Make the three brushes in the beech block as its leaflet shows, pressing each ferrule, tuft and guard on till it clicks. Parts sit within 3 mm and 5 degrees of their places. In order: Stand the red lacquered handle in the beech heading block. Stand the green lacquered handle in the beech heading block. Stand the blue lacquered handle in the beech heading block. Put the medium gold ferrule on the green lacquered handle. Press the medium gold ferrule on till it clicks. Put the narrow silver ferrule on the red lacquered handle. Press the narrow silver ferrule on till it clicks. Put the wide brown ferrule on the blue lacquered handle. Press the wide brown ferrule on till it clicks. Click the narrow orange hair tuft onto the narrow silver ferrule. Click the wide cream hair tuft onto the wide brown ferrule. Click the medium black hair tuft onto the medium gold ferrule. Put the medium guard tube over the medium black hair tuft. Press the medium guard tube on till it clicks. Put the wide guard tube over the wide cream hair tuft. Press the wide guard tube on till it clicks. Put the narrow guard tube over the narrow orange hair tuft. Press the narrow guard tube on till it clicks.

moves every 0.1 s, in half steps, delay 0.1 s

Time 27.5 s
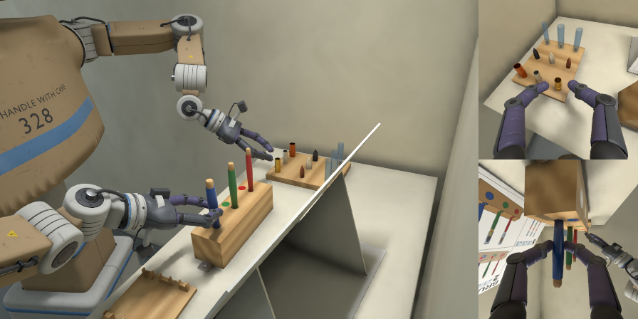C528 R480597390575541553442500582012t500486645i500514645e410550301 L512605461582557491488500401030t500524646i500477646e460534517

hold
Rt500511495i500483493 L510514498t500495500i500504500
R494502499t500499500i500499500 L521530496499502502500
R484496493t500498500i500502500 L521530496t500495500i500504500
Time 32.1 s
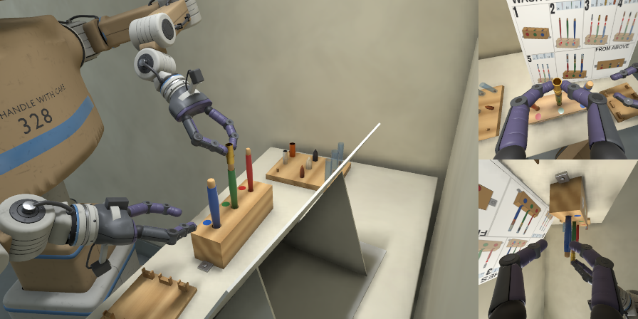C528 R468590374575541553442500582035t500474646i500526647e390541290 L488573407560558444432500427009t500511646i500486646e461517497

L497512501
hold
hold
hold
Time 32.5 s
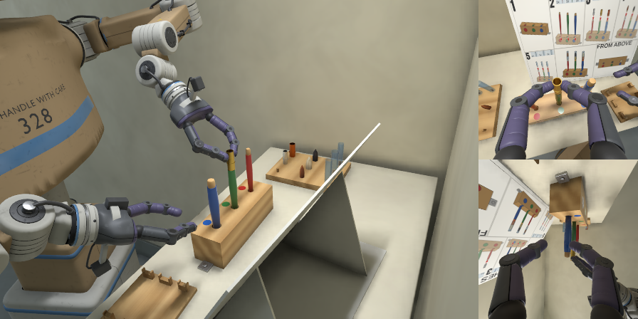C528 R468590374575541553442500582035t500474646i500526647e390541290 L488576406560557444432500427009t500511646i500486646e461518497

Lt500494498i500509497
L499494502t500499500i500501500
L501484503t500502500i500498500
L502476501t500503500i500497500e496480500
L502472501
L500474500
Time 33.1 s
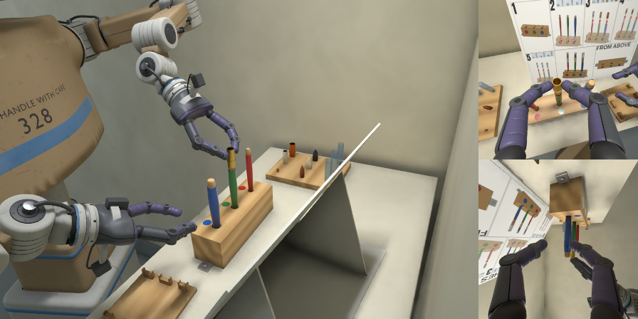C528 R468590374575541553442500582035t500474646i500526647e390542290 L489573406560558444432500427014t500514646i500484646e461516497

L499480502t500503500i500501500
Li500500501
Li500499500
Lt500501500i500499500
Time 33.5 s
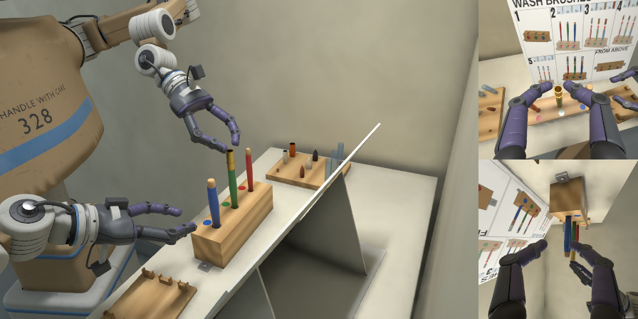C528 R468590374575541553442500582035t500474646i500526647e390542290 L489570406560558444432500427018t500517646i500483647e460514497

Lt500501500
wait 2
Lt500495500i500505500
hold
Lt500495500i500505500
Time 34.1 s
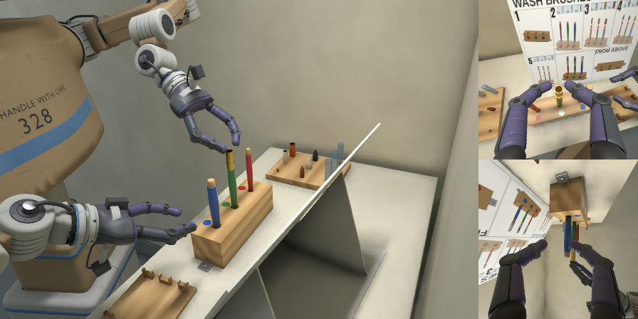C528 R468590374575541553442500582035t500474646i500526647e390542290 L489570406560558444432500427015t500516646i500484647e460514497

Lt500495500i500505500
Lt500495500i500505500
Lt500495500i500505500
Lt500495500i500505500
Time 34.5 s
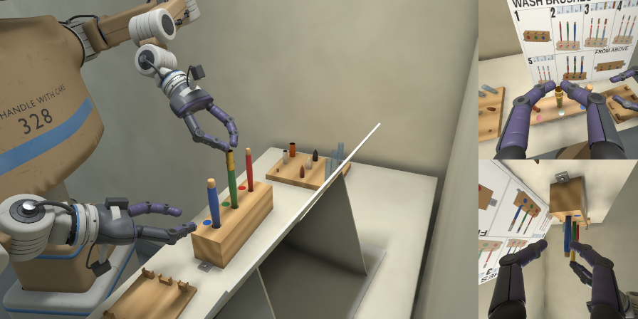C528 R468590374575541553442500582035t500474646i500526647e390542290 L489570406560558444432500427003t500509646i500490647e460514497

Lt500496500i500505500
L497500503t500495498i500507497
L497508503t500489495i500516493
L498520504t500495498i500508497
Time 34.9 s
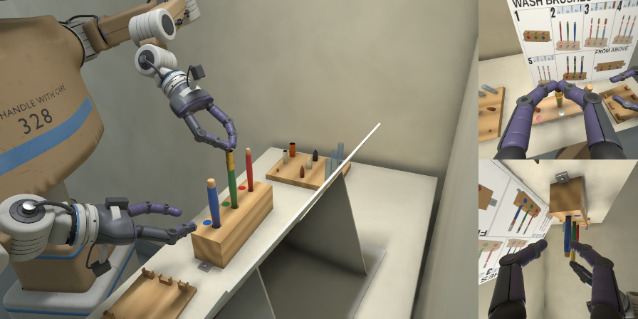C528 R468590374575541553442500582035t500474646i500526647e390542290 L489571406560558444432500427000t500506646i500493647e460514497

L499524502i500506498
L498530504t500492496i500513494
L498530505t500486493i500521489
L498528505t500484491i500524486
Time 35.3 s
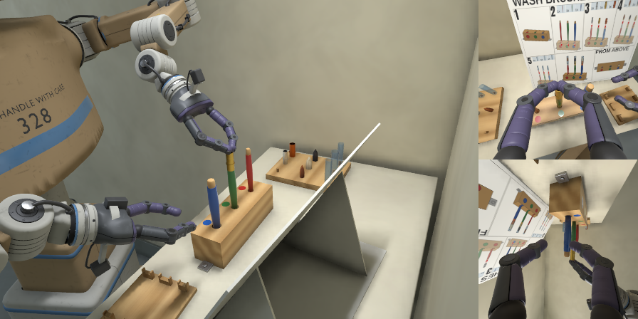C528 R468590374575541553442500582035t500474646i500526647e390541290 L489572406561556443432499426000t500505646i500494646e461516497

R501498503 Li500524487
Lt500484492
L498524505t500485492i500523487
L498508505t500492495i500514492
L495492506t500507499i500497498
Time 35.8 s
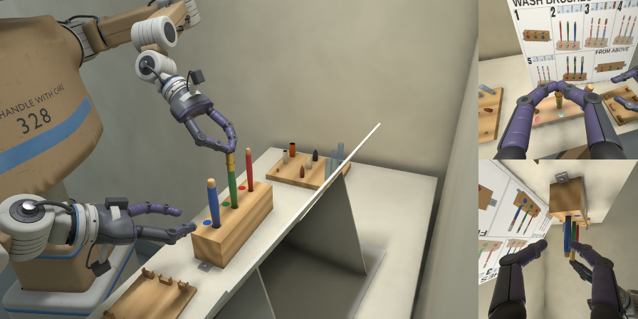C528 R468590374575541553442500582035t500474646i500526647e390542290 L489572406561556443432499426000t500505645i500494646e461516497

L485482513505496504500t500517501i500485501
L474476523503488503500t500517502i500483502
L477476542502484501500t500511501
L488482556502480501500
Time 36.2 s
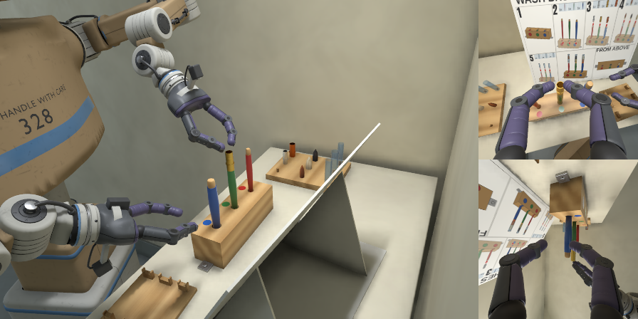C528 R468590374575541553442500582035t500474646i500526647e390542290 L486569409562559448436499423023t500521646i500481647e459510495

L505494581503474503500i500498500e487460514
L520504601503468503500e479442521
L530512613503466503500e479448528
L536518615503462503500e481458522
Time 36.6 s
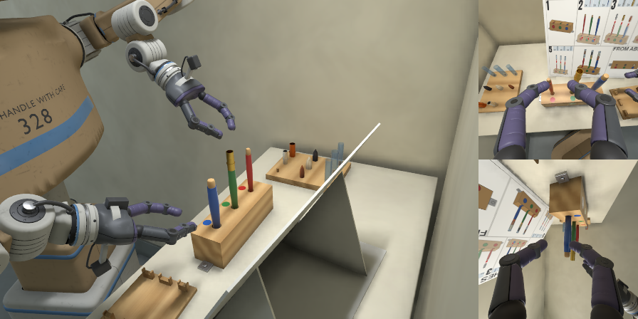C528 R468590374575541553442500582035t500474646i500526647e390541290 L489569427569560460451499413029t500523646i500478647e456500500

L540530610503460503500e492482514
L544538601502460501500e506512511
L551550596503460499500e517538510
L554558588503462497500e523552504
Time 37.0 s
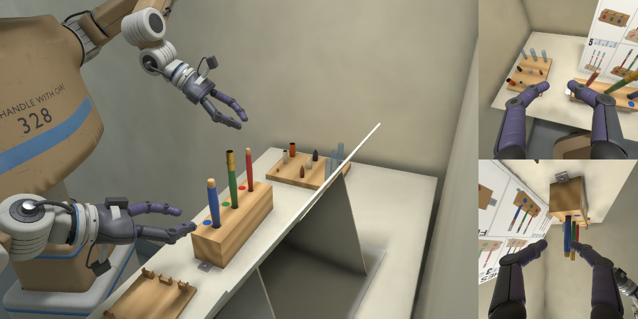C528 R468590374575541553442500582035t500474646i500526647e390542290 L498577450576562481476499403029t500523646i500478647e456502504

L557568578502462496500
L561578569500460496500
L562586557501462494500
L561586545501468492500
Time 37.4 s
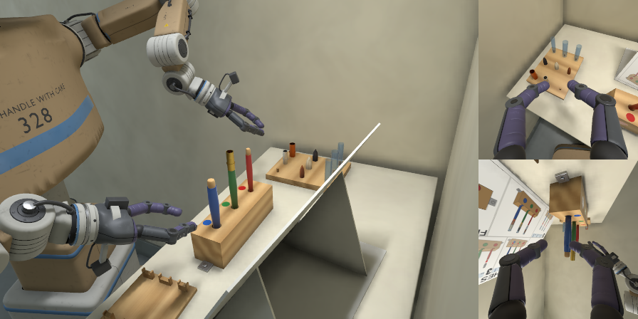C528 R468590374575541553442500582035t500474646i500526647e390541290 L508589464579561500500500400029t500523646i500478647e459511503

L546568530501476494500
L530550516500484496500
L513526506
hold
